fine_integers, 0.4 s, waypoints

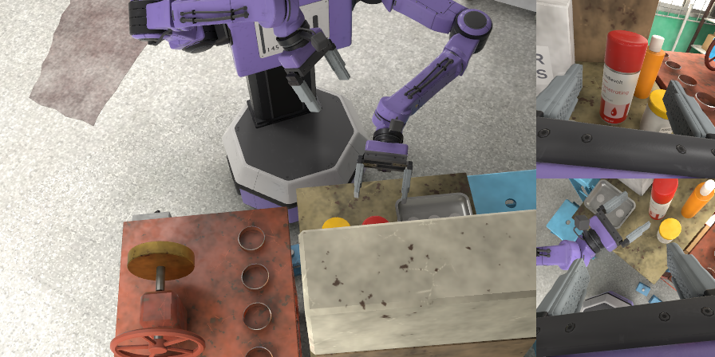R 519 -32 383, 46 32 -83, 57 -82 0, 90. L 662 37 151, 88 -47 -9, -47 -88 0, 94. Camera 1352 -295 1462, -53 7 -85, 28 96 -10
51900,-3232,38348,-27139,-8466,-8350,9000,66171,3732,15086,20389,-5109,18681,9400

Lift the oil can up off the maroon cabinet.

51989,-3288,38300,-27132,-8469,-8344,9000,74340,-544,10820,20394,-5108,18681,9400
